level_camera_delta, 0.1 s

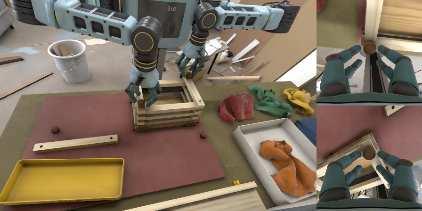R -6 388 359, 0 100 0, -96 0 28, 34, tips 19 -25 131, 19 25 131, -19 24 131, -19 -24 131. L 178 388 543, 0 100 0, -95 0 -30, 34, tips 18 25 131, 19 -25 131, -19 -24 131, -19 24 131. Base. Camera 551, 9 76 65, 99 -12 0

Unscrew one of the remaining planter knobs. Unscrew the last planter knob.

R509500494499570500500t500500500i500500500m500500500r500500500 L512500499500570500499t500500500i500500500m500500500r500500500 B500500500
